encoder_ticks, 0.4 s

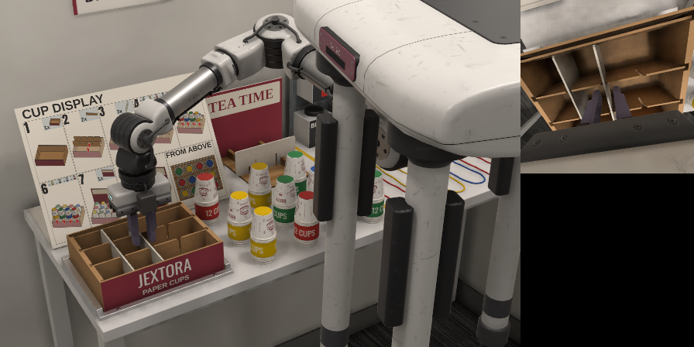R joints -17 104 -103 108 -80 73 105, 414 450 72, 1 0 -100, 29 -96 0, 22. Torso joints 631. Base. Camera -855 525 869, 86 -21 -47, -25 -97 -1
1854,3236,874,3275,1134,2882,3240,22,631,0,0,2048

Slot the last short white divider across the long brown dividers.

1933,3289,966,3294,1206,2946,3070,22,631,0,0,2048
